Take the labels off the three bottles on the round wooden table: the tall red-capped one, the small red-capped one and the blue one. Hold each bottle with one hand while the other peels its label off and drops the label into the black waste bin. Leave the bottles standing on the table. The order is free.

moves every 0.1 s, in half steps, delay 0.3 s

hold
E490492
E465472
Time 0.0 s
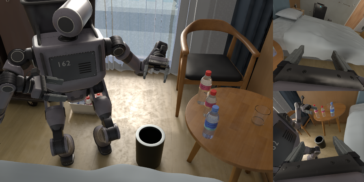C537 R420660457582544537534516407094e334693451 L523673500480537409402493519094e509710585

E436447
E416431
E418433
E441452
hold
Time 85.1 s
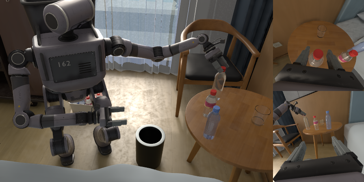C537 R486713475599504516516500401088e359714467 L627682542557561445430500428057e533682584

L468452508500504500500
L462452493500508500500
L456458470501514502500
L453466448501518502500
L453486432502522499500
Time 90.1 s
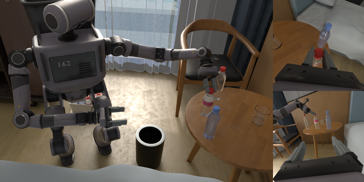C537 R486713475599504516516500401088e359714467 L594689493511562423401500486029e536681578

R499500498500502500494 L421494439498504501500
R496502493500504500500 L422494438500504500500
R490502485500506500500 L420494437500504500500e514470492
R481506469500514500500 L421494439500504500500
R477508458500518500500 L422494440498506501500
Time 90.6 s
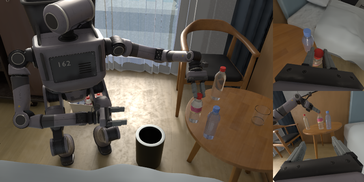C537 R485713475599503514514500401088e359714468 L573687476508563423401500489029e537680578

R476510456500520500500 L431494449
R477508458500520500500 L438498459
R475508459500520500500 L440498462500502500500e512476475
R471510452500520500500 L430498461500504500500e505522456
R468512447500524500500 L420498458499506498500e500552445
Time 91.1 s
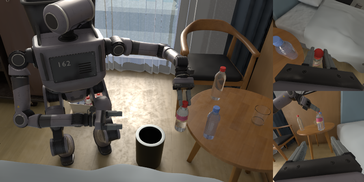C537 R480715465600504499499500400082e354721478 L553687462505563422400499493029e541668574

R466512443500526500500 L412500460e496554438
R467510445500524500500 L411498462498504501500e493546438
R466510443500524500500 L410502465498504501500
R467510445500524500500 L410502465498504501500
R469510451500524500500 L409502468500504500500
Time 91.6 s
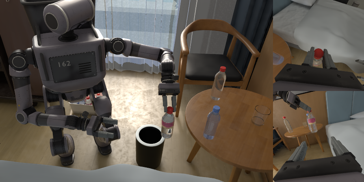C537 R471718450597504478478500403082e351726490 L531687451503563422400500496029e541678560

R471510456500522500500 L409502468500506500500
R480506468500516500500 L411502467
R486504478500510500500 L410504465498504501500
L408504466498504501500
R499500498 L411502467500504500500
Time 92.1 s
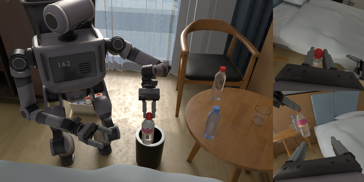C537 R464720439592504460460500408082e353728500 L510688442500563422400500500029e536688541

L416502468500504500500
R500500500 L422502470500504500500
L435502477500504500500
L447500483
L464500488498502501500
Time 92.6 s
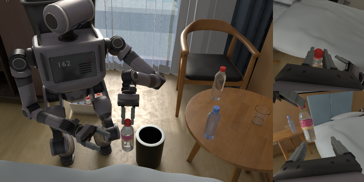C537 R463720437590504457457500410082e354728500 L486690433498563422400500503029e525694521

L477500492
hold
L497498499
hold
hold
